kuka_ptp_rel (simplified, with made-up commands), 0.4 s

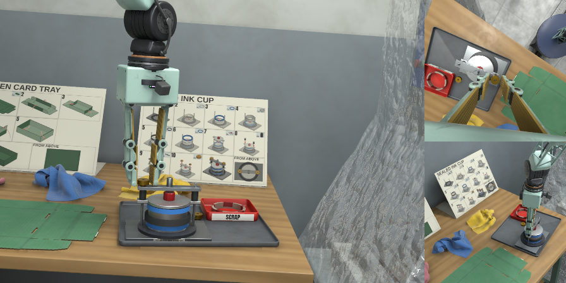R joints 38 39 102 0 38 -61, 642 -473 143, 0 0 -100, -40 92 0, 36. Torso joints 143. Camera -554 -596 451, 98 -2 -18, -1 -100 7

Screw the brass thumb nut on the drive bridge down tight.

PTP_REL {A1 -0.08, A2 -0.12, A3 0.30, A4 -0.34, A5 -0.52, A6 -33.62}
